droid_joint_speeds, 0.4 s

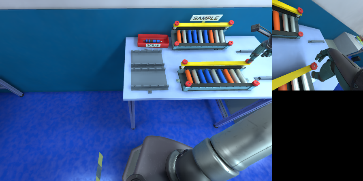R joints 36 42 27 62 -30 45 21, 696 -247 109, 0 0 -100, 89 -45 0, 41, tips 15 19 125, 24 75 125, 6 75 125, -10 41 66, -21 39 59. Torso joints 508. Base. Camera 7 176 574, 50 18 -85, 34 -94 0

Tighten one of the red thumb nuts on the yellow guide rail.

[0.29, 0.19, 0.42, -0.08, 0.19, 0.04, -0.90, 0.56, 0.000, 0.000, 0.000, 0.000, 0.000, 0.000, 0.000, 0.000, 0.000, 0.000, 0.000, 0.000, 0.000, 0.000, 0.000, 0.000, 0.000, 0.000, 0.000]
